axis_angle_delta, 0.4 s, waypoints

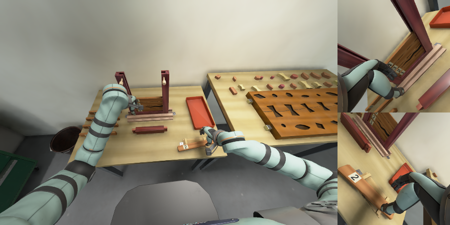R 365 -229 800, 0 0 -100, 99 11 0, 49, tips 13 8 104, 18 70 105, 4 70 106. L 517 118 887, -5 1 -100, -100 6 5, 30, tips 13 -18 104, 17 -61 105, 4 -61 105. Base. Camera 146 -10 1344, 59 -8 -80, -11 -99 2

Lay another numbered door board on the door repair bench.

right position: 0.0 0.0 0.0; rotation: 0.96 -0.20 0.20 0.1; gripper: 4.8; thumb: -0.1 0.0 -0.1; index: 0.0 0.0 0.0; middle: 0.0 0.0 0.0
left position: 5.4 -6.1 2.7; rotation: -0.35 -0.93 -0.09 1.0; thumb: 0.0 0.1 0.1; index: 0.0 0.1 0.0; middle: 0.0 0.0 0.1
